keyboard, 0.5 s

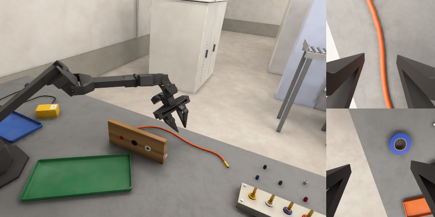R 583 335 79, -2 100 -4, -77 1 64, 66. L 99 471 660, 41 90 -17, -76 23 -60, 35. Camera 532, 4 51 86, 100 -7 0

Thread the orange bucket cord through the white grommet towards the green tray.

L> d9 f9 q2 l1 x2
